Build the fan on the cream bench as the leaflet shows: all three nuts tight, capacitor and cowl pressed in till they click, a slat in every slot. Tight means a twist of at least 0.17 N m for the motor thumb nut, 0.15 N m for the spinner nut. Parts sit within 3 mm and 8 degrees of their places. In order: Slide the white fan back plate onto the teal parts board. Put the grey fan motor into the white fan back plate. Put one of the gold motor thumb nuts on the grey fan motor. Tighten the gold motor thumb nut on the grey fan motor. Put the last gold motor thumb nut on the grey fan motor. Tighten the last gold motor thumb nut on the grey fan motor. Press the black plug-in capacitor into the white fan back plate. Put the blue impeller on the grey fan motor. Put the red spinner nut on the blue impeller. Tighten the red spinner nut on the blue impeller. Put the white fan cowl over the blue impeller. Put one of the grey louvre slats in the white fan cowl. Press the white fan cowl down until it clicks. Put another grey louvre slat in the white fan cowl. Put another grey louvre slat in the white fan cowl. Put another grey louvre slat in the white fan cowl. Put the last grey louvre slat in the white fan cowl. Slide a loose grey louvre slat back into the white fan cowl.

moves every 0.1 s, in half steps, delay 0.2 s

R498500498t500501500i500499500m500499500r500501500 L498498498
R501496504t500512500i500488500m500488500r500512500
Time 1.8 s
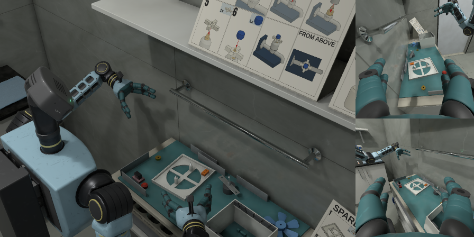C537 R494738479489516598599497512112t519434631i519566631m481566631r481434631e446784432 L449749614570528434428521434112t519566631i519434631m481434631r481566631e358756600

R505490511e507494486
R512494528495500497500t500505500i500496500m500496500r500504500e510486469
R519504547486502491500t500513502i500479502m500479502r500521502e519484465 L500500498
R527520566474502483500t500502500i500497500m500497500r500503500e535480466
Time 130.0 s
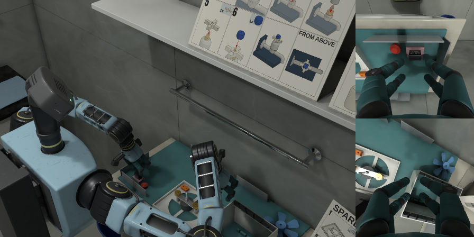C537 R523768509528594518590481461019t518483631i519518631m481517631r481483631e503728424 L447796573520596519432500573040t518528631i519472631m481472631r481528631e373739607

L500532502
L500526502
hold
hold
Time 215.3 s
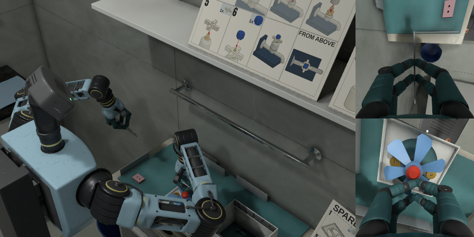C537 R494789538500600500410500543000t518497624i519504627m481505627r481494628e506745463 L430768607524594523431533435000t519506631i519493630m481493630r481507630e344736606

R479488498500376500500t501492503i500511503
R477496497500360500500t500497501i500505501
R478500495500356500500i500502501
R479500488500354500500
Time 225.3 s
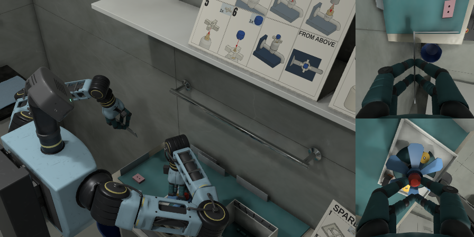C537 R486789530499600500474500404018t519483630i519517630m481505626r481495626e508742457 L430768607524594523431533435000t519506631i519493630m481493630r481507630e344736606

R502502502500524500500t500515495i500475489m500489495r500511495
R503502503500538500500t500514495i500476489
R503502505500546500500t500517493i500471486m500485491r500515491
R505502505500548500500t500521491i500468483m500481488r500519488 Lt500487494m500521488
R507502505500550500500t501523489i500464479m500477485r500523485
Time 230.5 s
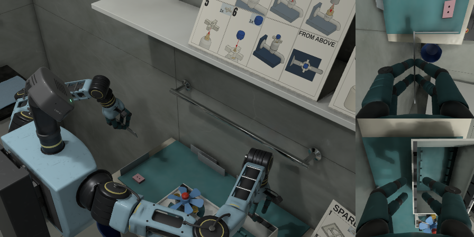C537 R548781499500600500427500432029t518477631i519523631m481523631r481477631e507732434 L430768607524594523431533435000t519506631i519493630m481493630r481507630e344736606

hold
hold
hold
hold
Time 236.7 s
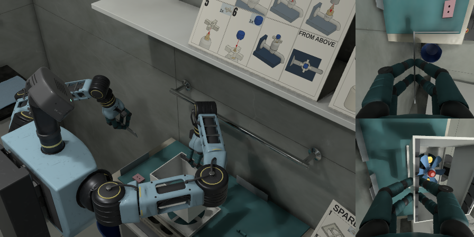C537 R504770542489599490430486430002t519492629i519510631m481510631r481492630e510722471 L430768607524594523431533435000t519506631i519493630m481493630r481507630e344736606

R499542496
R498526498
hold
hold
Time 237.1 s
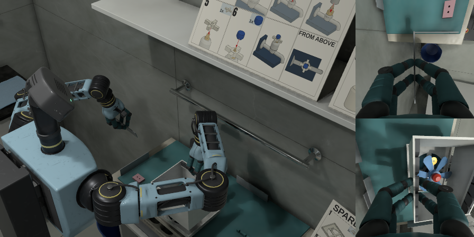C537 R504778542489599490430486430002t518492629i519510631m481510631r481492630e510725470 L430768607524594523431533435000t519506631i519493630m481493630r481507630e344736606

Ri500453450m500453449
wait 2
R499498496
R499500496
R499504496
R499508496
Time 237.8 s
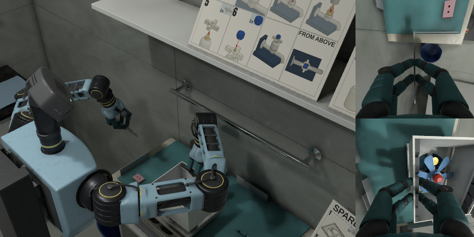C537 R504779542489599491430486430002t518492629i519510631m481510631r481492630e510725470 L430768607524594523431533435000t519506631i519493630m481493630r481507630e344736606

R500510498
R500512498 Lm500520489
R500512498
R498510498t500532479i500453449m500453448r500544458
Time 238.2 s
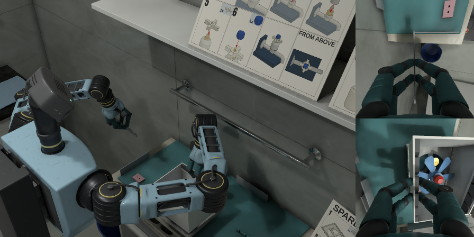C537 R504781542489599490430486430002t518492629i519510631m481510631r481492630e510726470 L430768607524594523431533435000t519506631i519493630m481493630r481507630e344736606

R498510498
R498508498
R499510496
R499510496
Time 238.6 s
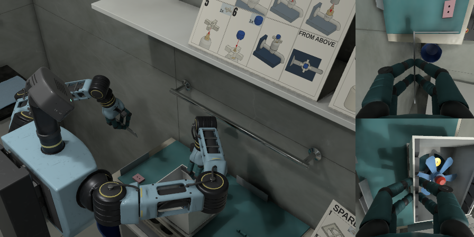C537 R504783542489599490430486430002t518492630i519510631m481510631r481492630e510727470 L430768607524594523431533435000t519506631i519493630m481493630r481507630e344736606

R499510496
R497510497
hold
hold
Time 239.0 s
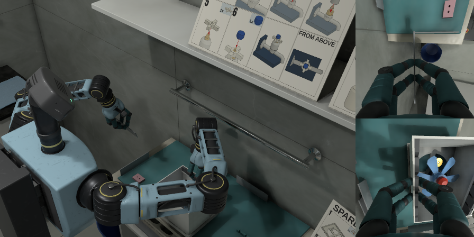C537 R505784542489599491430486430002t518492630i519510630m481510631r481491630e510727470 L430768607524594523431533435000t519506631i519493630m481493630r481507630e344736606

hold
R497502495t500527485i500458462m500457462r500539469
R497500495500500500500t500511495i500480489m500480489r500517491
R497498495t500499500i500501500m500501500r500499500
Rt500497500i500503500m500503500r500497500
Rt500496500i500505500m500505500r500496500
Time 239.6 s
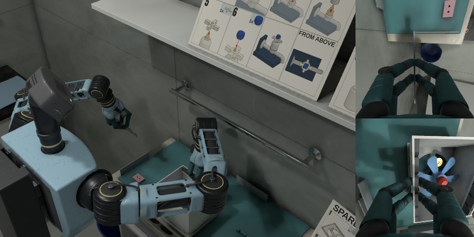C537 R505784542489599491430486430004t518490630i519511631m481511631r481490630e510727470 L430768607524594523431533435000t519506631i519493630m481493630r481507630e344736606

Rt500491500i500509500m500510500r500491500
Ri500509500
Ri500505500m500505500r500494501
hold
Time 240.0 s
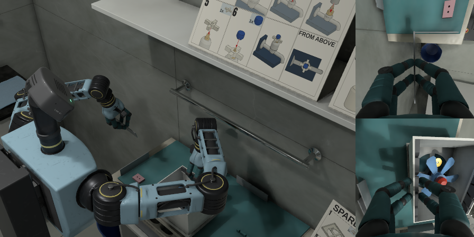C537 R504784542489599491430486430018t518483630i519518631m481518631r481483630e510727470 L430768607524594523431533435000t519506631i519493630m481493630r481507630e344736606

Rt500499501
R498494498
R497482497
R492468493504500499500
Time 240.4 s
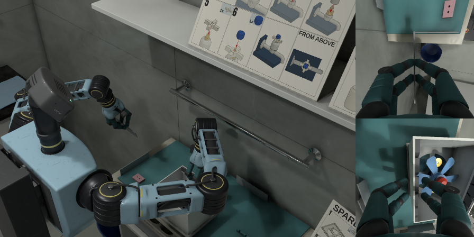C537 R504784542489599490430486430026t518479631i519521631m481521631r481479631e510727470 L430768607524594523431533435000t519506631i519493630m481493630r481507630e344736606

R482452485507502496500
R465452473517502494500
R444464459529502492500
R434476451534502495500
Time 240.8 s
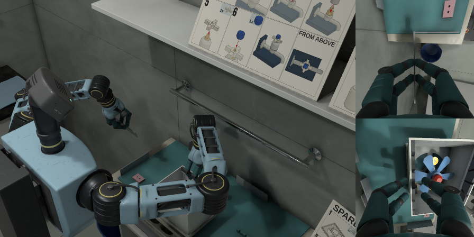C537 R502777540491599495430490430026t518479631i519521631m481521631r481479631e511725466 L430768607524594522431533435000t519506631i519493630m481493630r481507630e344736606

R433480447528502504500
R445484455517500511500
R462496467509500512500
R477506480502500510500
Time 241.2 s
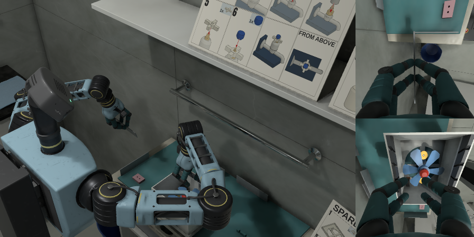C537 R492774533492599511429502430026t518479631i519521631m481521631r481479631e511725452 L430768607524594523431533435000t519506631i519493630m481493630r481507630e344736606

hold
hold
R497500497500500502500
hold
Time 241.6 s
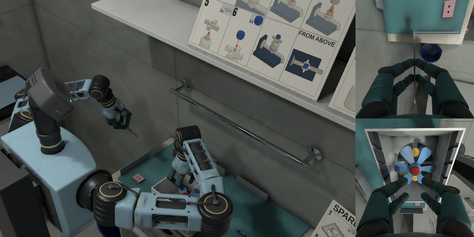C537 R489774531488599512429500430026t518479631i519521631m481521631r481479631e511726449 L430768607524594523431533435000t519506631i519493630m481493630r481507630e344736606

hold
Rt500499500i500501500m500501500r500499500
Rt500489502i500511502m500512502r500488502
Rt500464501i500536501m500536501r500463501
Rt500443491i500559491m500559491r500441491
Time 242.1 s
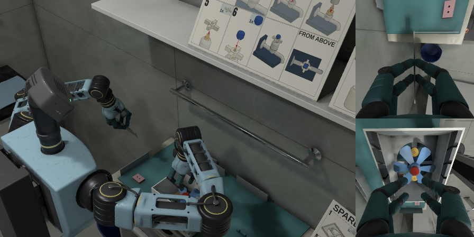C537 R489774531487598512429500430027t518478632i519522631m481522631r481479631e511726449 L430768607524594523431533435000t519506631i519493630m481493630r481507630e344736606

Rt500442479i500560480m500560480r500440480
Rt500462480i500542479m500542479r500458479
Ri500521486
Rm500508493r500492493
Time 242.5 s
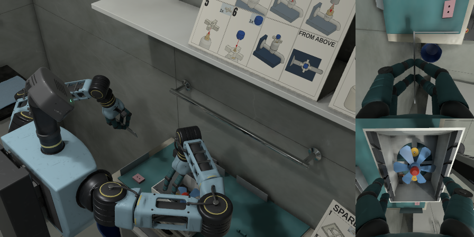C537 R489774531487598512429500430112t518416620i519581623m481581623r481419623e511726449 L430768607524594523431533435000t519506631i519493630m481493630r481507630e344736606

hold
R498500498i500501499
R498510498
R498522498
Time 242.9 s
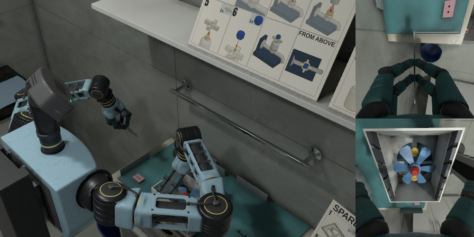C537 R489774531487598512429500430112t518405613i519594613m481593614r481406613e511726449 L430768607524594523431533435000t519506631i519493630m481493630r481507630e344736606

R498538498
R500548498
R500548498
R500542498e498510502
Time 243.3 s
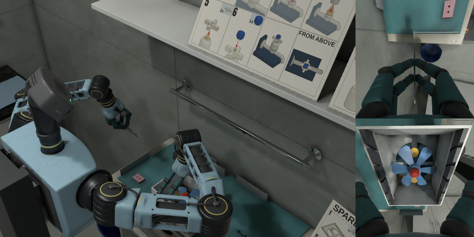C537 R489780531487598512429500430112t518405613i519594613m481593614r481407614e511728449 L430768607524594523431533435000t519506631i519493630m481493630r481507630e344736606

R498532498e500502500
R498524498e500502500
R498516498
R498514498
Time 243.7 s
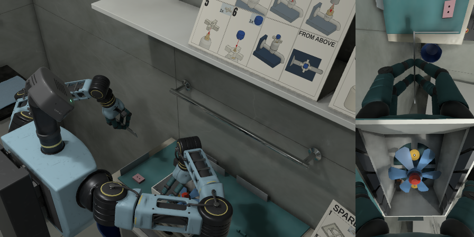C537 R489786531487598512429500430112t518405613i519594613m481593614r481407614e511729449 L430768607524594523431533435000t519506631i519493630m481493630r481507630e344736606

R500516498
R500518498
R500520498t501503502
R500522498t501503503i500498502
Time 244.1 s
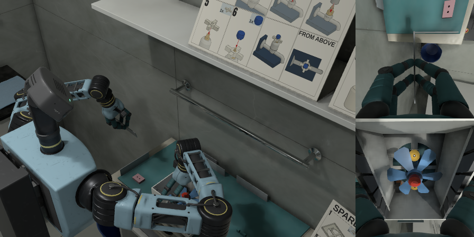C537 R489787531488599512429500430112t518403611i519596611m481593614r481407614e510729449 L430768607524594523431533435000t519506631i519493630m481493630r481507630e344736606

R499522496t501503503
Ri500496504
Rt500504504i500495505
Ri500494505m500502498
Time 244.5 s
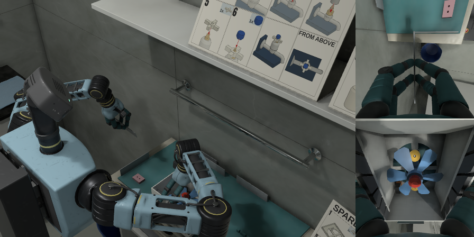C537 R489788531489599512429500430112t519403610i519598609m481593614r481407614e510729449 L429768607524594523431533435000t519506631i519493630m481493630r481507630e344736606

Rt500506505i500493506
Ri500493506r500498499
R500512498t501507506m500502498 L505494495
R500500498i500493506m500503498 L510486488500502500500
R499480496 L520480471498510502500
R499454496m500500499r500501500 L534480451497522505500
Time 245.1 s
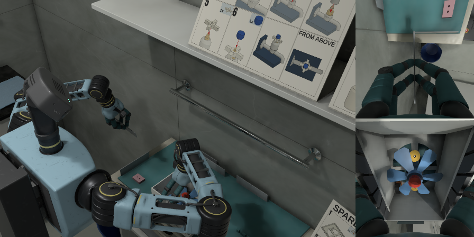C537 R489787531489599512429501430112t519405612i519596611m481594613r481405612e511729449 L430767607524594523431533435000t519506631i519493630m481493630r481507630e345736607

R512434487503500497500i500494505m500499501 L550488430493538506500
R535426472505500487500t500499499i500499501 L564496408492554508500
R565436453508502472500t499496497i500503497r500499499 L573504396489566506500
R594454434511504457500i500504497 L578508391487574505500
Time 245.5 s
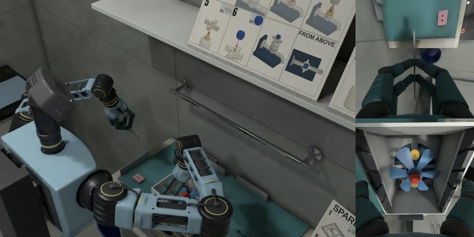C537 R490780530489599513429502430112t519410616i519590616m481595613r481408614e511726447 L436765599525595517422530445000t519506631i519493630m481493630r481507630e355739608

R608466425512504450500i500503497 L579510392486580501500
R610472422508504453500t500499499i500502498 L575512395485582497500
R599474431502504463500 L572512398486584493500
R586476442498504474500r500499499 L572512400485582489500
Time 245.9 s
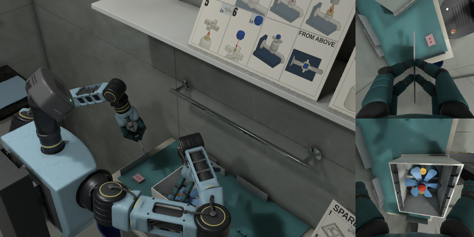C537 R506773520512597519430522432112t518406613i519593614m481595612r481407614e507723432 L449766581525597499405524480000t519506631i519493630m481493630r481507630e371743606

R568480456496502482500 L575510402486582485500
R550486468 L576510401485580481500
R532492479499500494500 L576510397487578476500
L577508395486574472500
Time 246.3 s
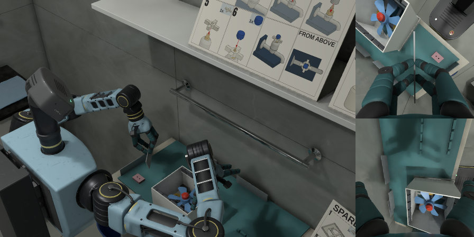C537 R520769511526595519433532433112t518405613i519592614m481595612r481406613e503721424 L462768564525595480407529523000t519506631i519493630m481493630r481507630e384745602

L574506400488566472500
L566502412490554475500
L552504431493538479500
L536508451495526485500
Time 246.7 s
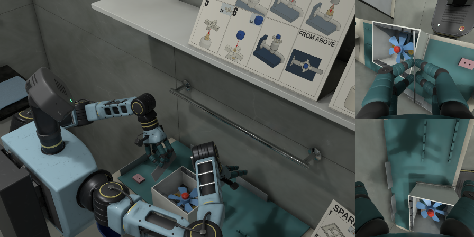C537 R523768509527594519434533433112t518405613i519592614m481595612r481406613e502721422 L475770547525589463428543555000t519506631i519493630m481493630r481507630e396748594

L522512471
L509508486
L503504495499502496500
hold
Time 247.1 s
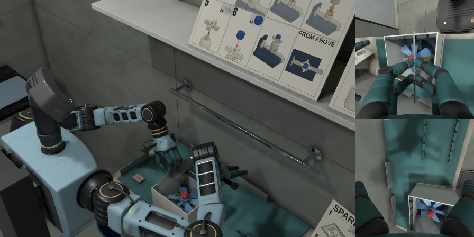C537 R523768509528594519434533433112t518405613i519592614m481595612r481406613e503721423 L481771539525586457440549563000t519506631i519493630m481493630r481507630e400749591

hold
hold
hold
hold
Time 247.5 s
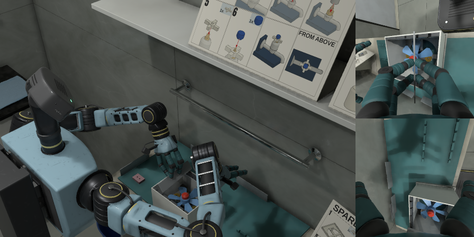C537 R523768509528594519434533433112t518405613i519592614m481595612r481406613e503721423 L482771538526586456441550563000t519506631i519493630m481493630r481507630e400749591

L494498501
R497498503
L495498503
hold
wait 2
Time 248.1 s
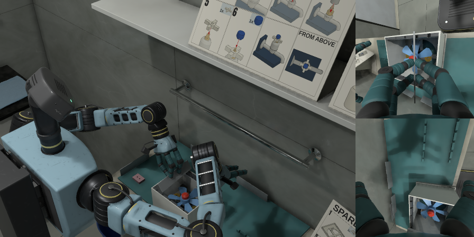C537 R523768509528594519434533433112t518405613i519592614m481595612r481406613e503721423 L481771539526586456441550563000t519506631i519493630m481493630r481507630e400749591

hold
L498502498
L498504500
L496508501
L496510501500498500500
L496512499
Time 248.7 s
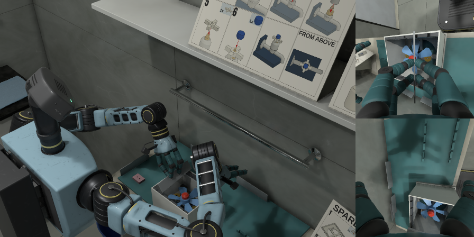C537 R523768509528594519434533433112t518405613i519592614m481595612r481406613e503721423 L481772539526586456441550563000t519506631i519493630m481493630r481507630e400749591

L496512499
L495510497e497498503
L495508495
L495506495498502500500t500485492r500479488
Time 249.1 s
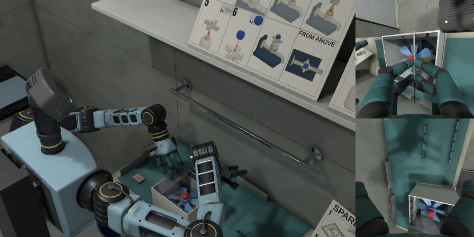C537 R523768509528594519434533433112t518405613i519592614m481595612r481406613e503721423 L481774539527586456441550563000t519506631i519493630m481493630r481507630e399750591

L497506497497504503500
L502506498495504505500
L502506498495504505500
L503508497495504505500
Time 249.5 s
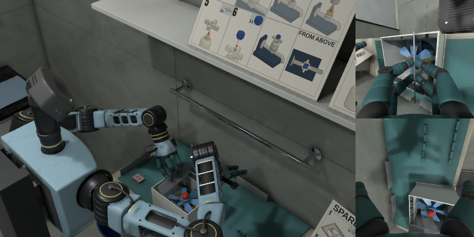C537 R523768509528594519434533433112t518405613i519592614m481595612r481406613e503721423 L481775538525586455441550563000t519506630i519493630m481493630r481507630e399750591

L503508497
L503510497
L503510495
L501510496
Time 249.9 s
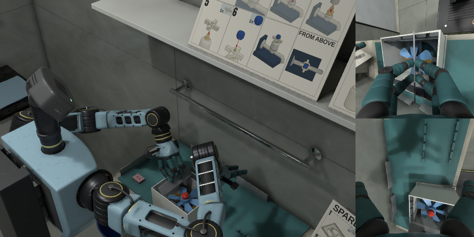C537 R523768509528594519434533433112t518405613i519592614m481595612r481406613e503721423 L482777538522585452441550563000t519506630i519493630m481493630r481507630e401750589

L501510496
L502508498
L502508498
hold
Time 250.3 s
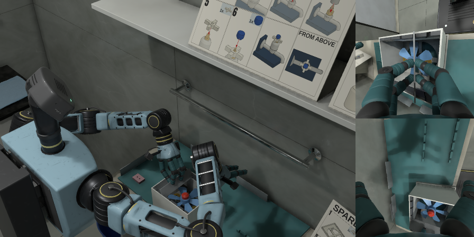C537 R523768509528594519434533433112t518405613i519592614m481595612r481406613e503721423 L483779537522585452441550563000t519506630i519493630m481493630r481507630e401751589

hold
L498500498
hold
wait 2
Lt500491495i500516491m500514493r500486493
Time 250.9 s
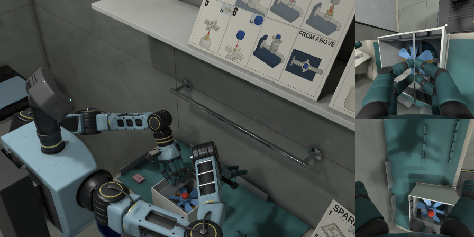C537 R523768509528594519434533433112t518405613i519592614m481595612r481406613e503721423 L483780537522585452441550563000t519506630i519493630m481493630r481507630e401751588

Lt500498499i500504498m500503499r500497499
Lt500501500i500498500m500498500r500502500
Lt500503500i500496500m500497500r500503500
Lt500507500i500494500m500494500r500506500
Lt500508500i500493500m500493500r500507500
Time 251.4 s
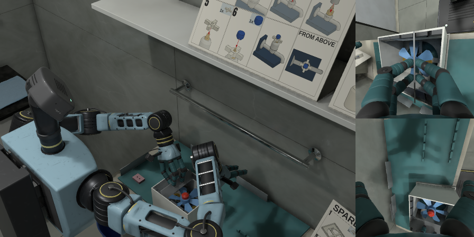C537 R523768509528594519434533433112t518405613i519592614m481595612r481406613e503721423 L483780537522585452441550563002t519508631i519490630m481491631r481509631e401751588

Lt500505500i500497500m500495500r500504500
Lm500498500r500502500
hold
hold
Rt500510507i500491506m500490507r500509506 L493490506t500502500i500498500m500498500r500502500
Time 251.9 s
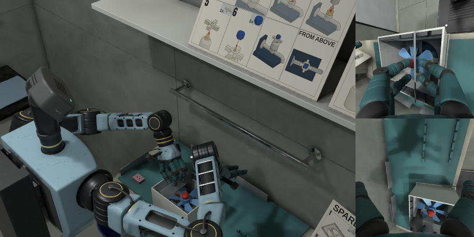C537 R523768509528594519434533433112t518405613i519592614m481595612r481406613e503721423 L483780537522585452441550563014t519515631i519485630m481485631r481515631e401751588

Rt500514509i500487509m500486509r500513509 L486480511
Rt500513508i500487508r500513508 L473472524504500499500
Rt500512508i500489507m500488507r500512508 L462472539510498498500
Rt500512508i500491506m500488508r500510507 L447490559523496495500
Rt500512508i500487508m500488508r500513508 L434512574537492492500
